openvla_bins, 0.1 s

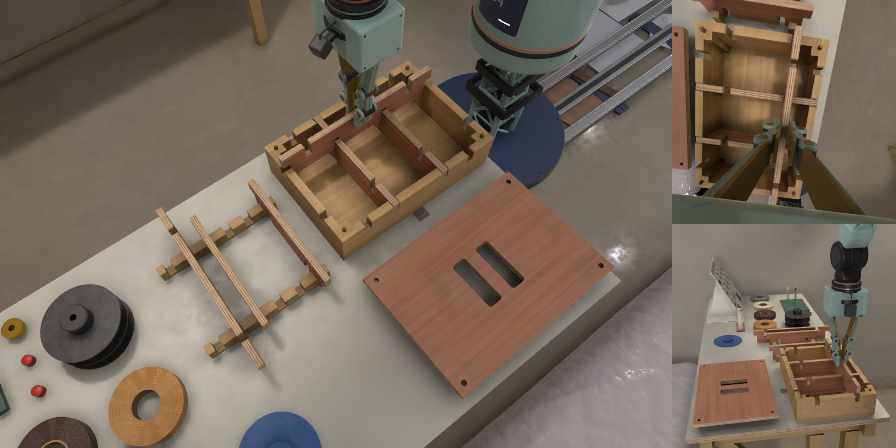R 40 -205 919, 5 45 89, -59 -71 39, 11. Camera 1659, -4 -45 -89

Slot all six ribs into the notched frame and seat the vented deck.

128 129 130 128 128 128 0
